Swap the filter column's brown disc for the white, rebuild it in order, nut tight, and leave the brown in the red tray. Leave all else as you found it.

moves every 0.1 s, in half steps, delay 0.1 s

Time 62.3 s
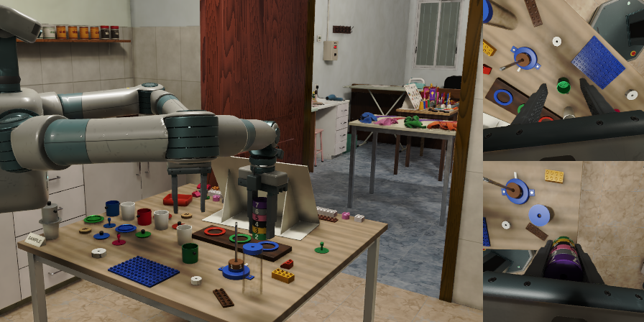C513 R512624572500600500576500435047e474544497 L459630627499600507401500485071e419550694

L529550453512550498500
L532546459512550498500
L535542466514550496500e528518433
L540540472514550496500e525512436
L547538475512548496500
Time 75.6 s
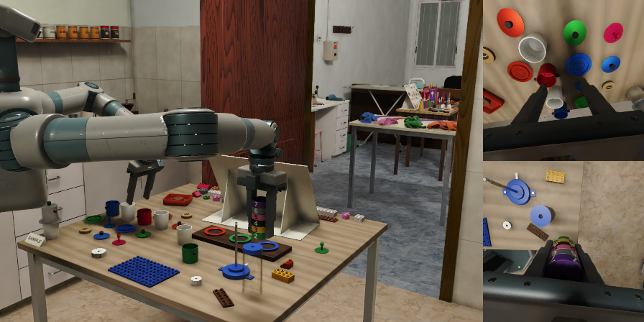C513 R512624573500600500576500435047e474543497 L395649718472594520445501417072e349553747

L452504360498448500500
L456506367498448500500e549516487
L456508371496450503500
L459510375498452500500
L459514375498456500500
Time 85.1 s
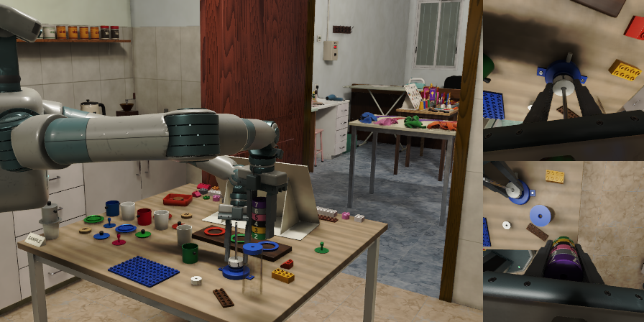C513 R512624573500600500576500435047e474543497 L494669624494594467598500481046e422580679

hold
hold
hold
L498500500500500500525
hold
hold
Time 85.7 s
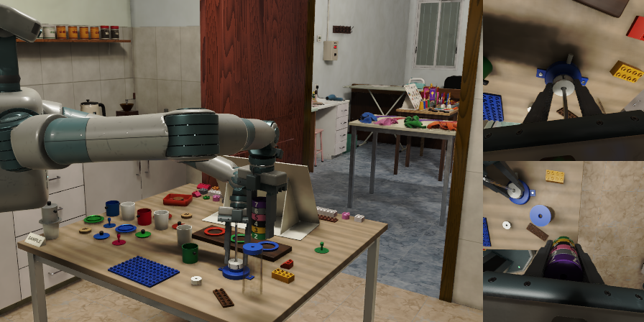C513 R512624573500600500576500435047e474543497 L494669624494594467598500482069e422581679

L496496501
L496484501
L496466503
L498438502e505464509
L496410503e503446520
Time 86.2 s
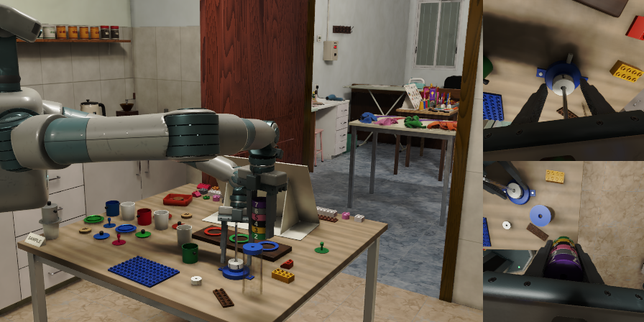C513 R512624573500600500576500435047e474543497 L494667624494594467598500482071e423579680

R492496513 L495398519e499440531
R485496537 L491400550e492444544
R474498569 L491422586e480460556
R465500602 L489450617e475476560
R457500628 L488472635e471488561
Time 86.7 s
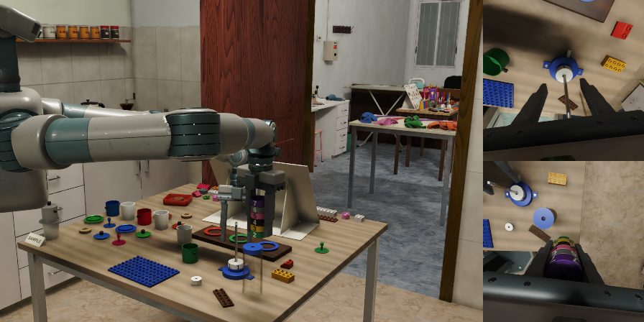C513 R510624578500600500576500435047e476542503 L494650632494594467598499482071e420568690

R452500641 L487488642e470498557
R449498643 L489492643e469502551
R447498644 L489496641e474504542
R447500644 L489496629
R449504643 L488498609
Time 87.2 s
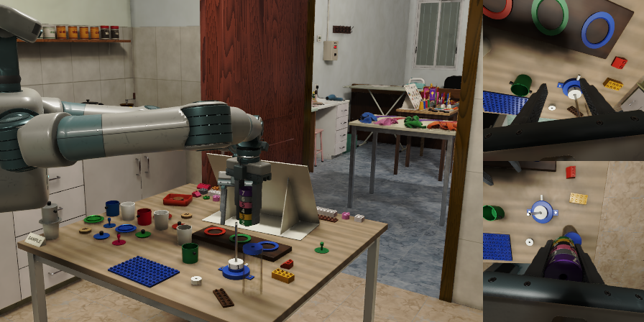C513 R501624605500600499576500435047e480542526 L492648659494594466598500482071e413567702

R456518622 L490500578
R468536586
R481540549
R491530520 L497498505
hold
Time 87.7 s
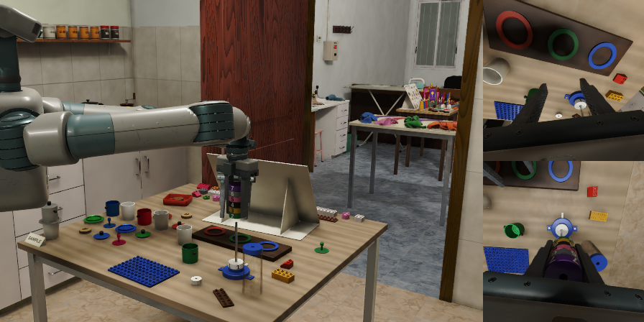C513 R494630625500600499576500435047e480546542 L491648672494594466598500482071e411568705

hold
hold
R496498501
hold
hold
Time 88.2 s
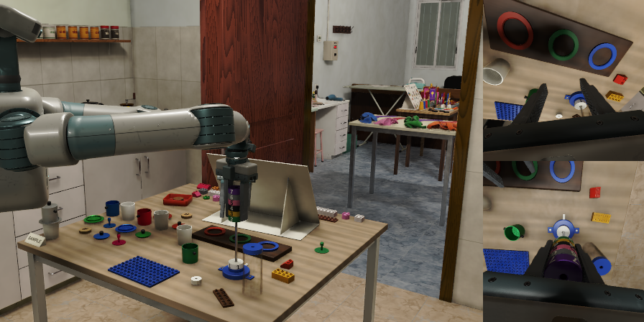C513 R494631625500600500576500435047e480546542 L491648672494594467598500482071e411568705

hold
R498498498 L497496496
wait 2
L498498498
hold
L498498498
hold
R498498498
R500508498
R500520498
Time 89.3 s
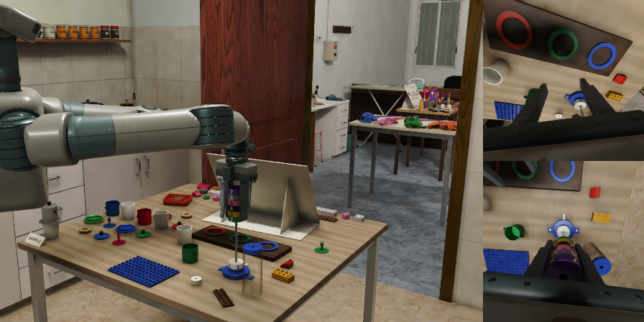C513 R494631625500600500576500435047e480546542 L491648672494594467598500482071e412568704

R500530498
R498538500
R498552500
R498564500e500536512
R498574498
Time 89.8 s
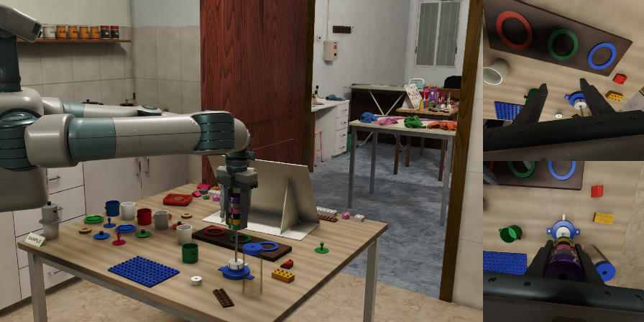C513 R495640625500600500576500435047e481551543 L491648672494594467598500482071e412568704

R498578498
R498580498
R498580498
R498578500
R498574498
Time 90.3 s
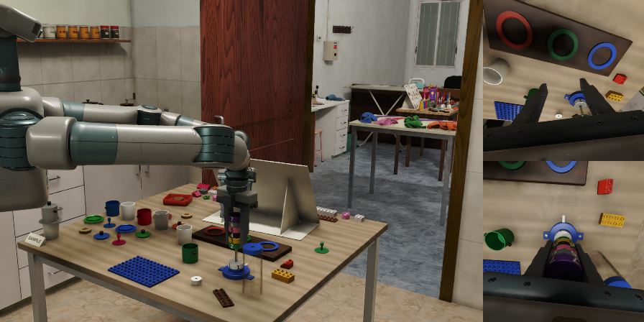C513 R494656625500600500576500435047e480560545 L491648672494594467598500482071e412568704

R498562500
R498548500
R498528498
hold
R498502498
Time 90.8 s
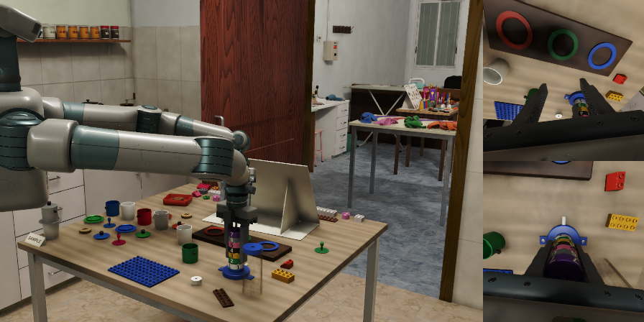C513 R495665625500600500576500435047e480566547 L491648672494594467598500482071e412568704

hold
hold
R498500500500500500531
hold
hold
hold
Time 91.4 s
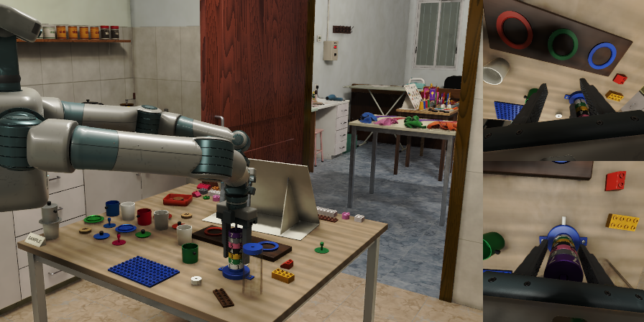C513 R495665625500600500576500435078e480566547 L491648672494594467598500482071e412568704

R498486498
R498468498
R498442498
R498416498
R498398498
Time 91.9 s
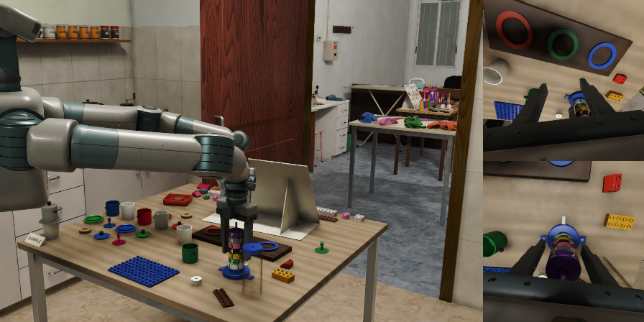C513 R495659625500600500576500435078e480562545 L491648672494594467598500482071e412568704

R498388498e503434491 Le505504491
R498382498
R498380500
R502386488
R509400468
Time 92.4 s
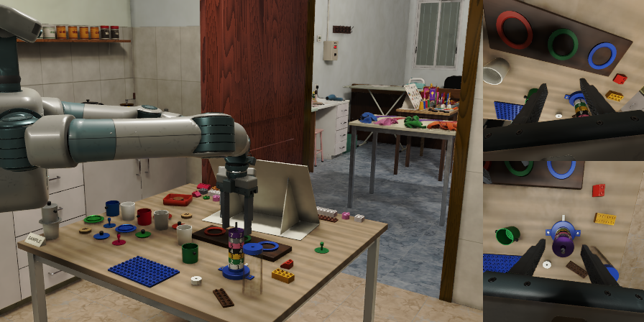C513 R495637625500600500576500435078e481549542 L491648672494594467598500482071e412568704

R519426440500500500497
R530458415
R537486395
R541502385e496500404
R541512385
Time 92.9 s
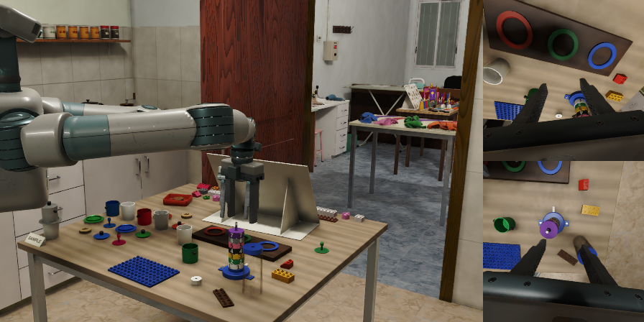C513 R501628609500600500576500435075e481545527 L491648672494594467598500482071e412568704

R538518393
R530528415
R518540445
R508540472
hold
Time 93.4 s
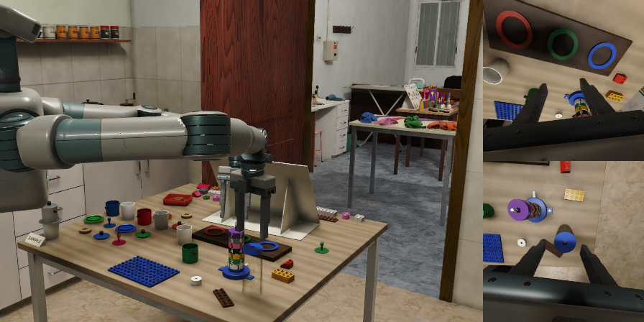C513 R506634594500600500576500435075e479548515 L491648671494594467598500482071e412568704

R500512498
hold
hold
hold
R496512501
R496528503
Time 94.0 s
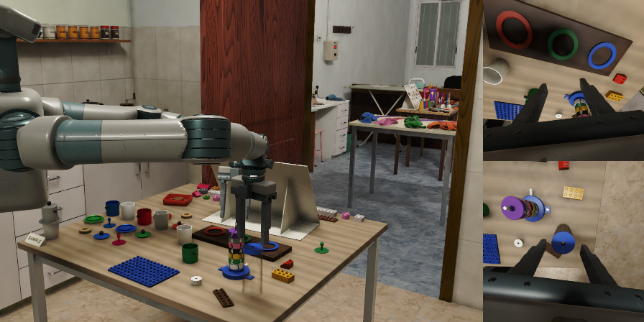C513 R507636593500600500576500435075e479549515 L491648672494594467598500482071e412568704

R496548503
R498560500
R498558500
R498546500500500500500
R496528501
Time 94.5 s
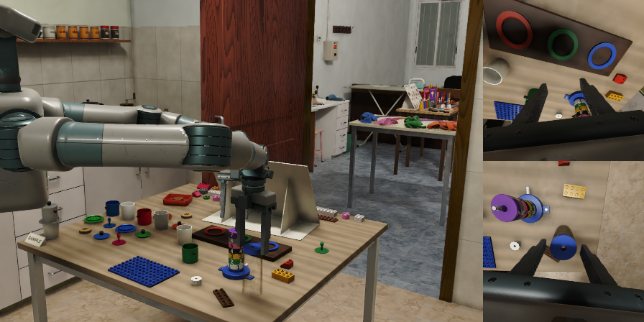C513 R507646594500600500576500435075e480554516 L491648672494594467598500482071e412568704

hold
hold
hold
hold
R498498500500500500492
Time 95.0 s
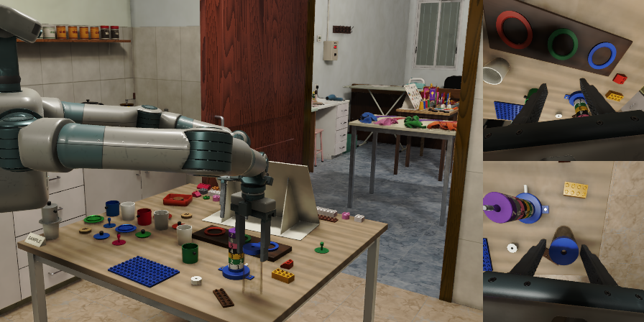C513 R507649594500600500576500435075e480556516 L491648672494594467598500482071e412568704

hold
R498498500500500500492
hold
R498498500500500500492
hold
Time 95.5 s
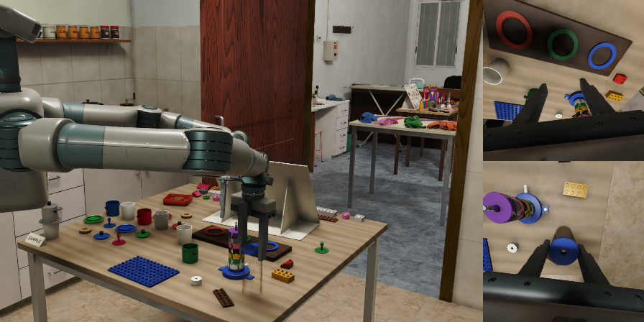C513 R507649594500600500576500435056e480556516 L491648672494594467598500482071e412568704

R498498500500500500492
hold
R498494500
R498478500
R498456500
R495422507e498458502
R490394516e500444510
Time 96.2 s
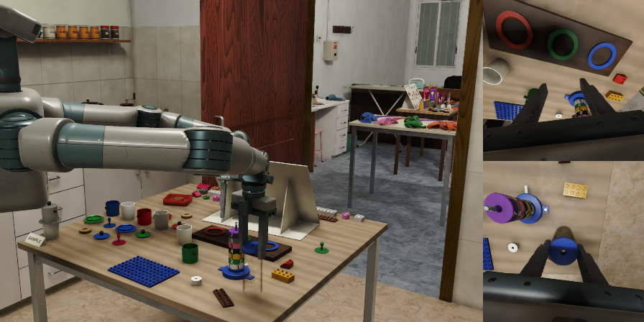C513 R507645594500600500576500435056e480553516 L491648672494594467598500482071e412568704

R486374528e499434518
R482364539e498430527
R479366548
R476368554
R471372563
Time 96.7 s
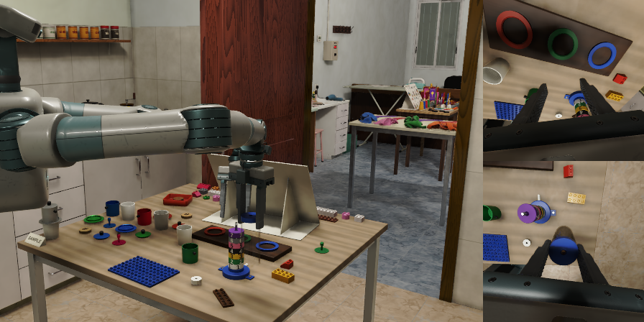C513 R504622600500600500576500435056e479540520 L491648672494594467598500482071e412568704

R468378570
R462390585
R459412593e492450592
R458462595e496478594
R464512586e499502585
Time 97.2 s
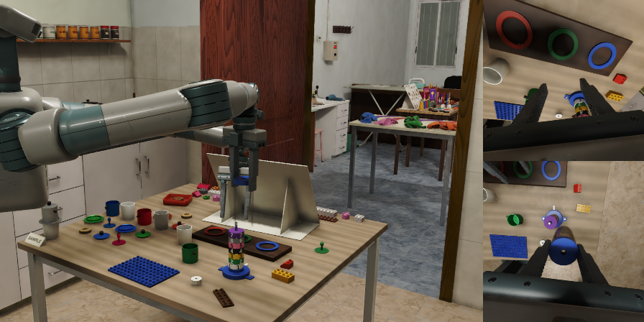C513 R498601615500600500576500435056e478529534 L491648672494594467598500482071e412568704

R473546561
R485556533
R494546511
R496536501
hold
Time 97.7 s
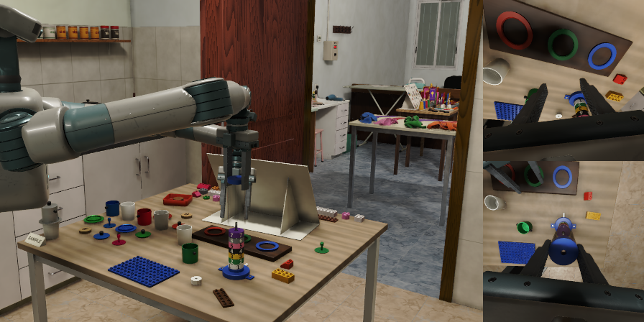C513 R494608625500600500576500435056e479533541 L491648672494594467598500482071e412568704

hold
R498502500
hold
hold
hold
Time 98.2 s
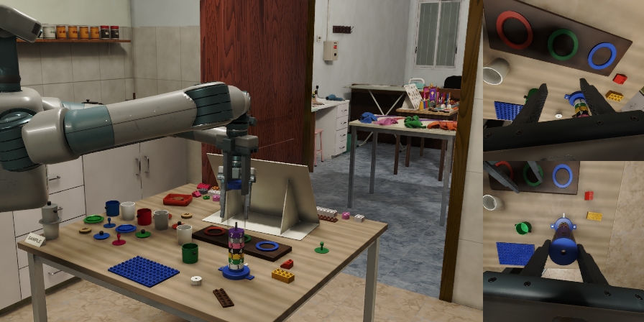C513 R494610625500600500576500435056e479534541 L491648672494594467598500482071e412568704

R496510499
R493524497
R493546497
R495564497
R498584498
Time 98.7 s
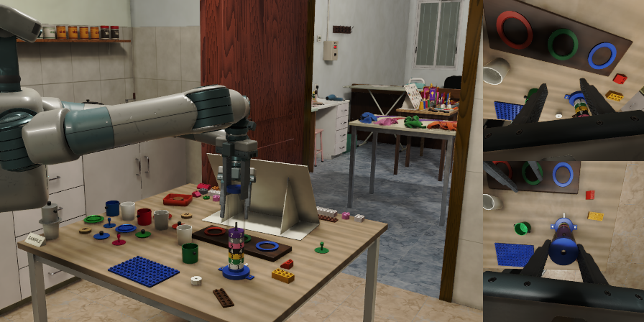C513 R494616624500600500576500435056e479537541 L491648672494594467598500482071e412568704

R498596498
R498602500
R498596500
R498580498e502542516
R498560498e501534510
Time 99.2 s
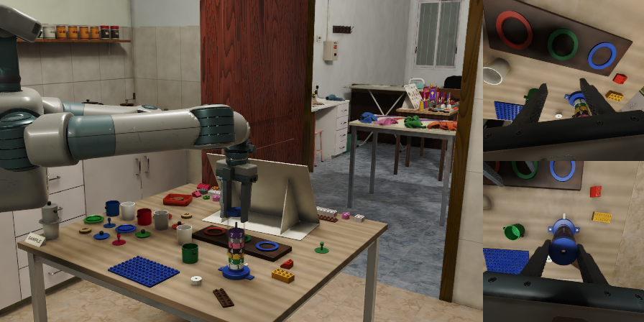C513 R494635624499600500576500435056e481548542 L491648672494594467598500482071e412568704

R498544498
R498536498
R498534498
R498530500500500498500
R498520500
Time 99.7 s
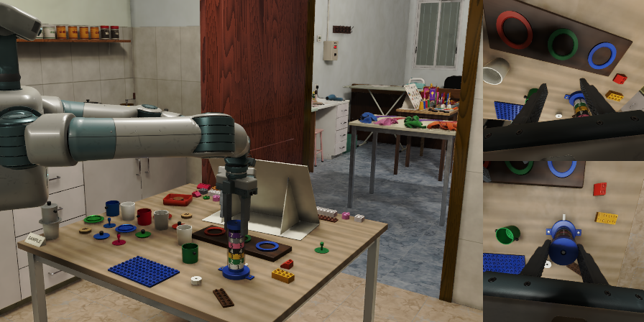C513 R494643624500600500576500435056e481552543 L491648672494594467598500482071e412567704

hold
R498502498
hold
hold
hold
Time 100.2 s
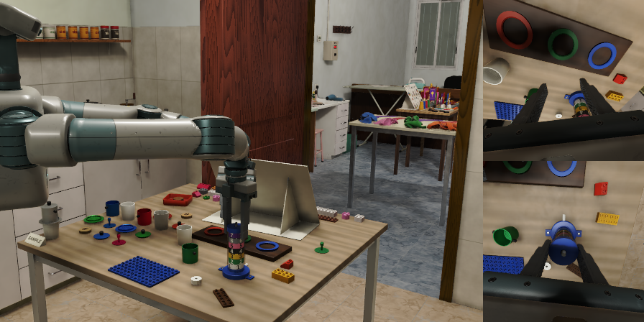C513 R494645624500600500576500435056e481553543 L491648672494594467598500482071e412567704

R498500498500500500524
hold
hold
hold
R498494500
R498480500
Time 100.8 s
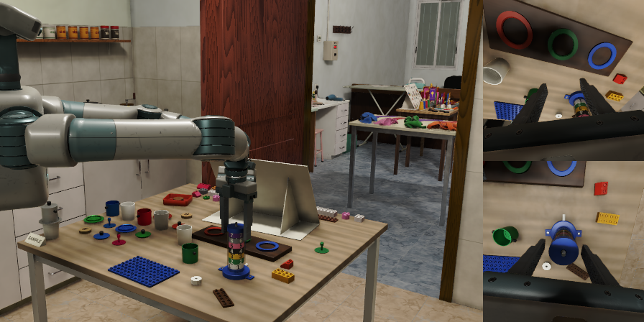C513 R494645624500600500576500435080e481553543 L491648672494594467598500482071e412567704

R498460500
R498434498
R493416497
R474408486500502500500
R447418470500506500492
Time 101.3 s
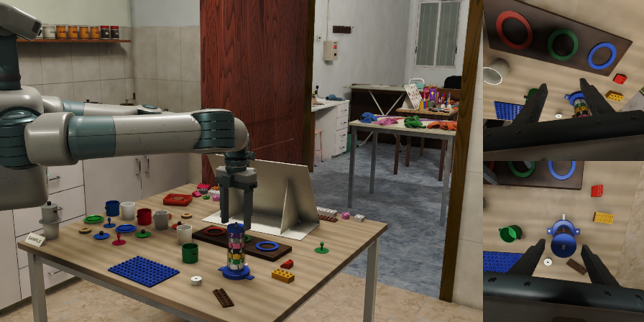C513 R493634624500600500576500435080e481547541 L491648672494594467598500482071e412567704

R422460455
R406510443500506500492e501496453
R406560443498506502500e503522463
R413590448498508502493
R422608455500508502500
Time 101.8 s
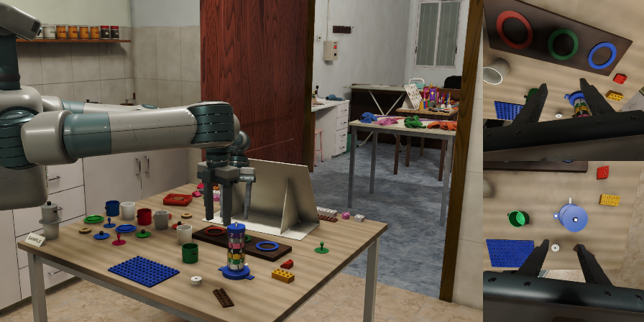C513 R478635615501600500573499432056e481545533 L491648672494594467598500482071e412567704

R429618460500508502500
R438624465500508500500
R447624470
R460610478500506500500
R474588486
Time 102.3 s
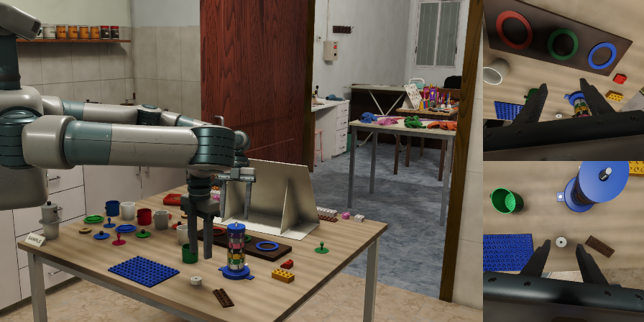C513 R467659608500600500570500428056e481560531 L491648672494594467598500482071e412567704

R485556492
hold
hold
hold
hold
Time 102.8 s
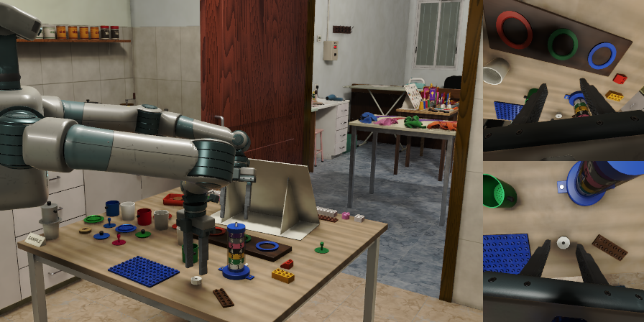C513 R465666607500600500569500427056e481565531 L491648672494594467598500482071e412567704

R500506500500514500500
R500512500500530500500e499510506
R500518500500542500500
R498520498500544500500
R496528499500534500500
R496536499500522500500
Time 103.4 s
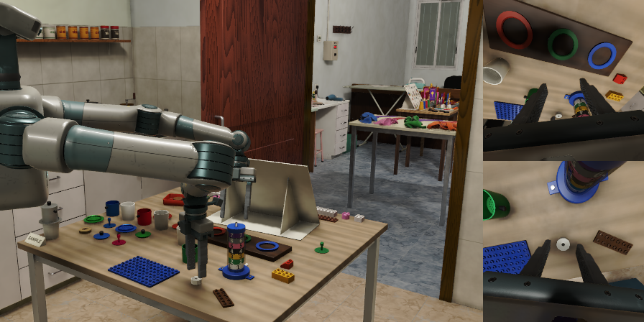C513 R465669607500600500553500415056e480568531 L491648672494594467598500482071e412567704

R498538500
R498536500
R498524500
hold
hold
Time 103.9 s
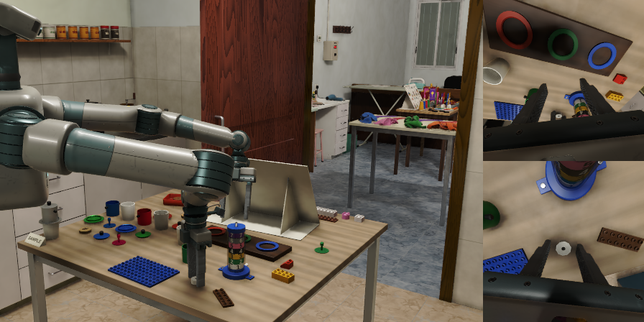C513 R465676607500600500547500411056e480572532 L491648672494594467598500482071e412567704

hold
hold
R498498498500502500460
R498498498500502500460
R498498500500500500460
R498498500500500500490
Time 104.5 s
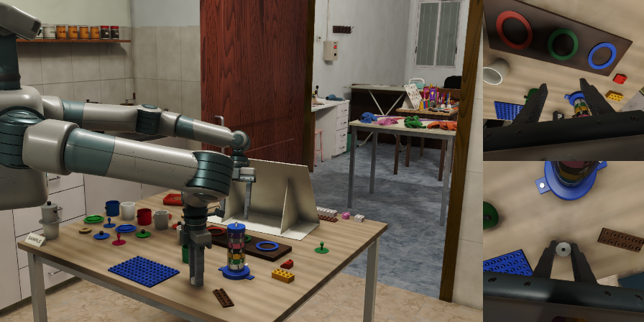C513 R465676607500600500546500411032e480572532 L491648672494594467598500482071e412567704

R498496500500500500490
R498484500500500500490
R498466500500498500500
R502436502500488500500
R507410505500478500500
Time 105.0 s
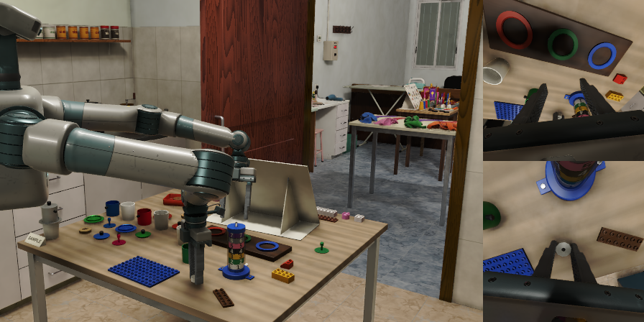C513 R465672607500600500547500412031e480570531 L491648672494594467598500482071e412567704

R516388510500468500500
R522378513500462500500e506414501
R533374519500458500500e505416505
R542376526500456500500e501420510
R554382534500456500500
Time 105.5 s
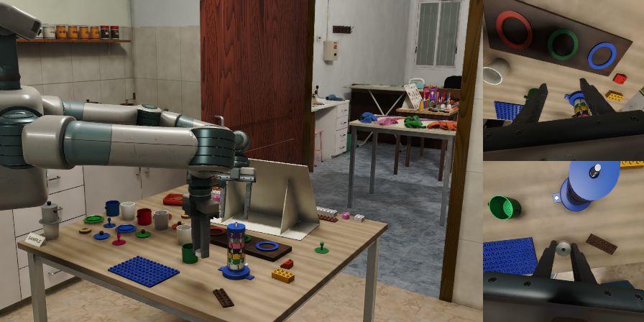C513 R470650610500600500567500426031e481554530 L491648672494594467598500482071e412567704

R565390539500454500500
R576402545500454500500
R582414550500456500500
R585432554500456498500
R582452550500458498500
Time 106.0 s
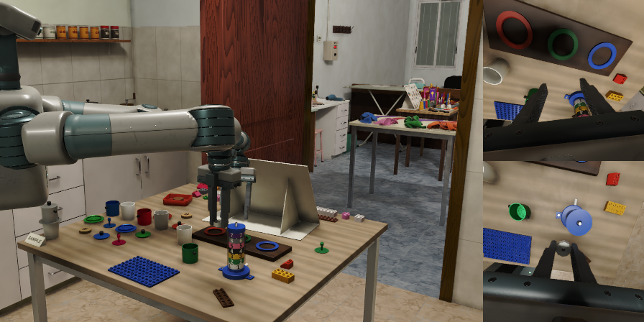C513 R485632619499600500586501450031e481545536 L491648672494594467598500482071e412567704

R565484541500462498500
R547510527500468498500
R524518515
R511512504502488498500
hold
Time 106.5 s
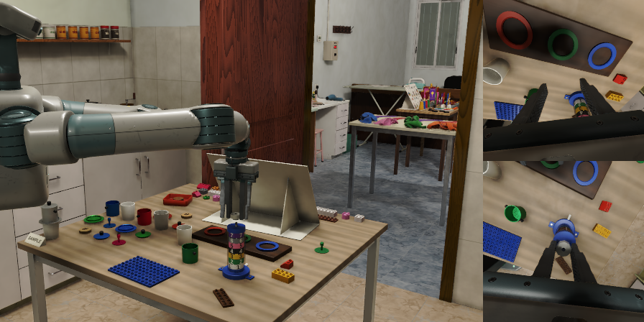C513 R494631625500600500595500467031e481547542 L491648672494594467598500482071e412567704

hold
R498500500
hold
hold
R498508500
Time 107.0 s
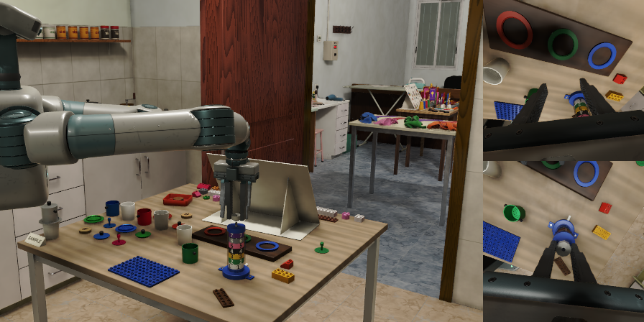C513 R494632625500600500595500468031e481547542 L491648672494594467598500482071e412567704

R498516500
R498522500
R498522500
R498516500
hold
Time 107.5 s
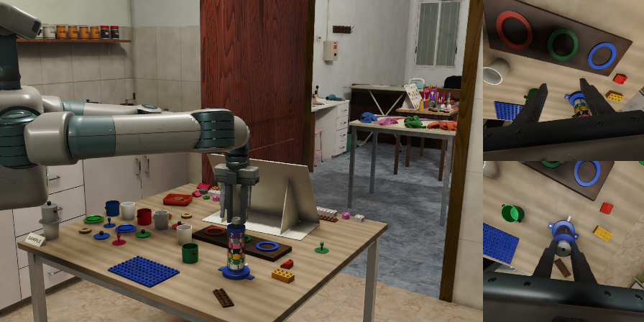C513 R494635625500600500595500468031e481549542 L491648672494594467598500482071e412567704

hold
hold
R498504500500546500500e500502510
R498504500500592500500
R498504500500630500500
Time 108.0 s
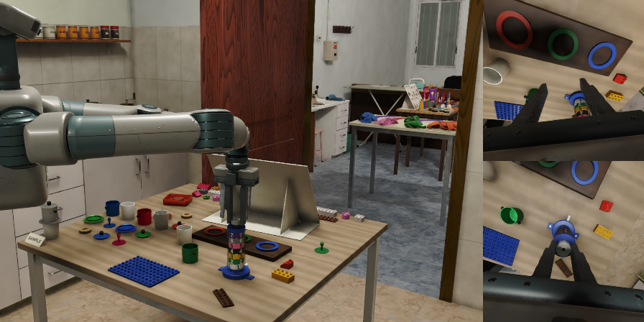C513 R494635625500600500588500452031e481549543 L491648672494594467598500481071e412567704

R498504500500646500500e499498506
R498504500500652500500
R498504500500656500500
R498504500500656500500e499496506
R498504500500656500500
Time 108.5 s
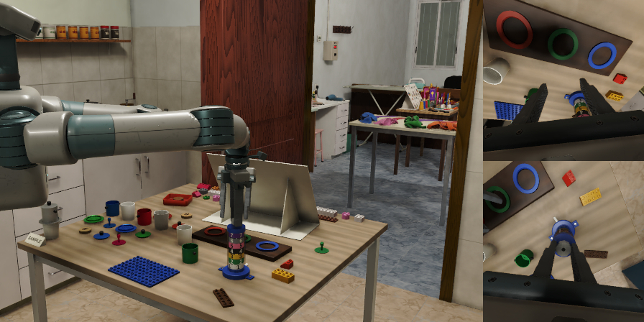C513 R494635625500600500507500400031e480547543 L491648672494594467598500482071e412567704

R498504500500656500500e498488512
R498504500500656500500
R498504500500656500500
R498504500500656500500
R498502500500656500500
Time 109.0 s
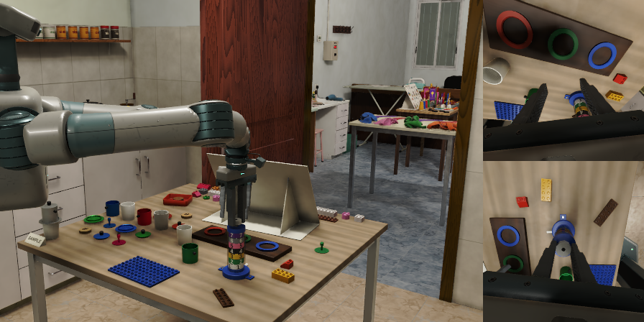C513 R494635625500600500418500443031e480544544 L491648672494594467598500482071e412567704

R498502500500656500500
R498502500500656500500e498488512
R498502502500658500500
R498502502500658500500
R498502502500656500500
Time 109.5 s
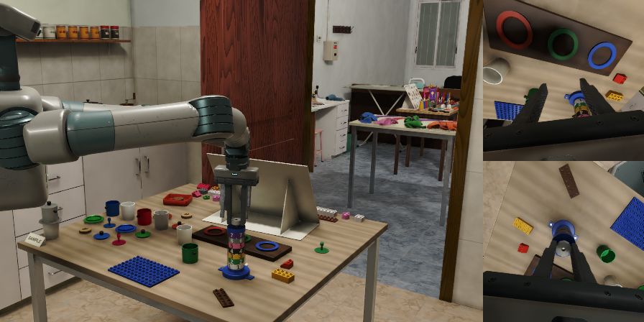C513 R494635625500600500409500542031e480542545 L491648672494594467598500482071e412567704

R498502502500656500500
R498502502500656500500
R500502500500656500500e496484517
R500502500500656500500
R500502500500656500500
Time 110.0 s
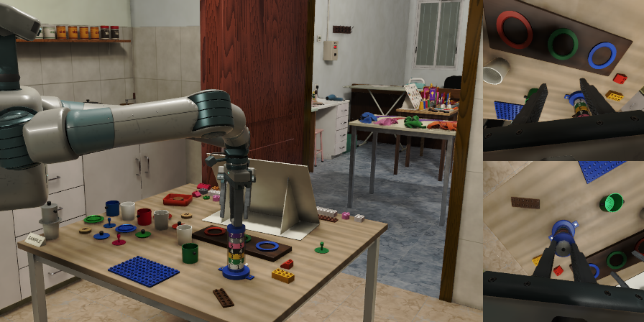C513 R494635625500600500490500599031e479538546 L491648672494594467598500482071e412567704

R500502500500656500500
R500502500500656500500
R500502500500656500500
R500502500500656500500
R500502500500650500500
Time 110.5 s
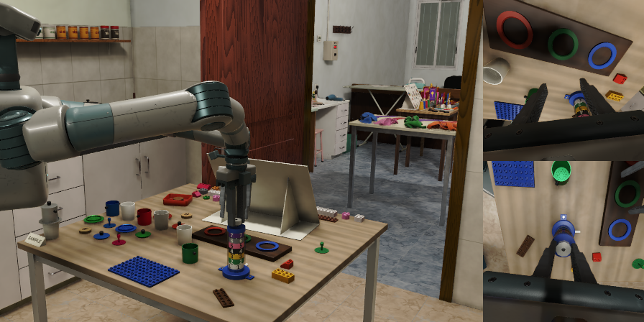C513 R494635625500600500581500559031e478534548 L491648672494594467598500482071e412567704

R498502500500612500500
hold
hold
hold
hold
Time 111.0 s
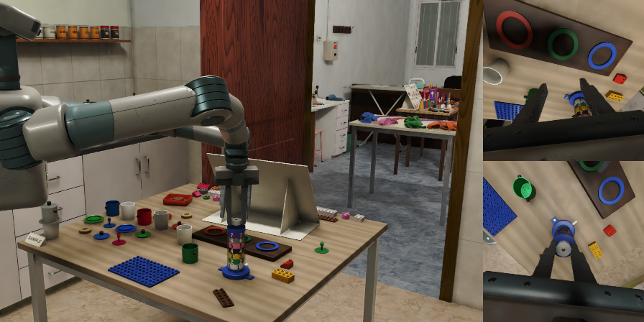C513 R494636625500600500599500515031e478532549 L491648672494594467598500482071e412567704

hold
R498500500500456500513
R498500500500408500500e504520499
R498500498500370500500
R498498498500354500500
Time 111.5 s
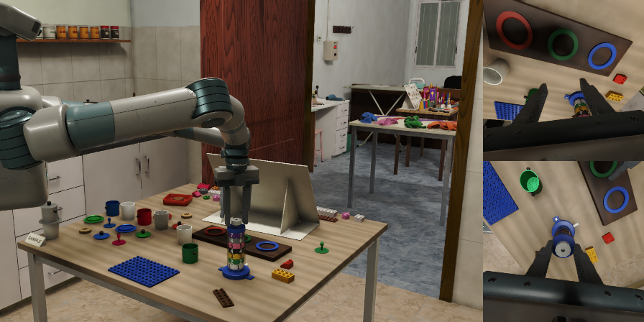C513 R494636625500600500587500549044e478534548 L491648672494594467598500482071e412567704

R498498498500348500500
R498498498500346500500e504522497
R498498498500346500500
R500496500502346500500
R498498498500346500500
